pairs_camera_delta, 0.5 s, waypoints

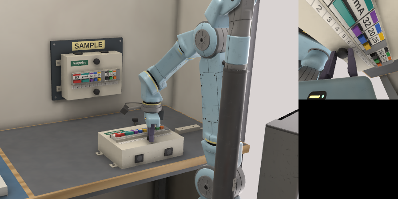R 3 122 1473, -4 96 28, -11 -28 95, 29. Base. Camera 621, 4 -96 -28

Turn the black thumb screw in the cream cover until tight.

position x=-11 y=+3 z=-8 rotation rx=+2.1 ry=-56.8 rz=-16.8 | base forward=+0 left=+0 turn_left=+0.0
